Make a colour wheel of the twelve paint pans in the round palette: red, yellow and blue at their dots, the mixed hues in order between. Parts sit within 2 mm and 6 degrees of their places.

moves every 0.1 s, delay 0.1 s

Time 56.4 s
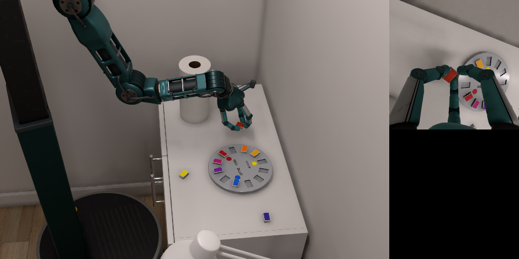C544 R538792565538592486478494403019t500481652i514508651m483510652e447747560

R494500482499518502500
R493501482498518502500
R493502483498518503500
R494503484498518503500
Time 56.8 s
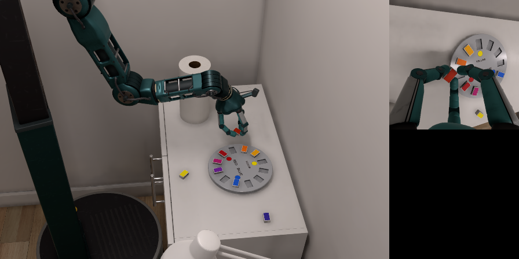C544 R535792556529593476453491412019t500481652i514508651m483510652e445748560

R494505485497518503500
R494507487496517502500
R495507490495517502500
R496507493494516502500
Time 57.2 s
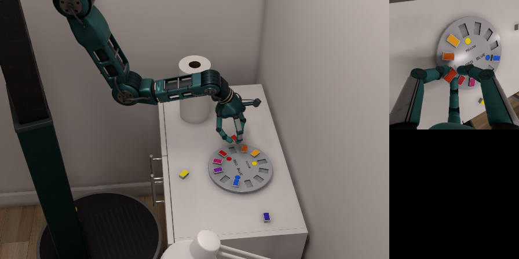C544 R532794551519592467435487425019t500481652i514508651m483510652e444748560

R498507496494514502500
R499507498495511502500
R500505499496509502500
hold
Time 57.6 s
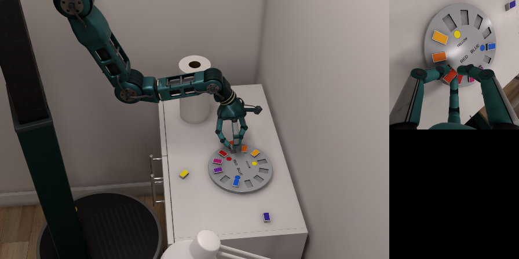C544 R531797548507590456420478443019t500481652i514508651m483510652e447747563

hold
hold
R499506500
R499511500
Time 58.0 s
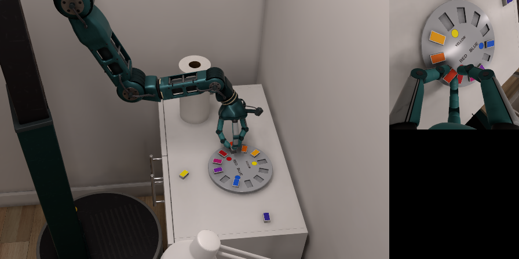C544 R531798548505589455419477446019t500481652i514508651m483510652e447747563

R500511500
R500507500m502498499
R501503500t500501500m501499500
R500501500t500499500m499500500
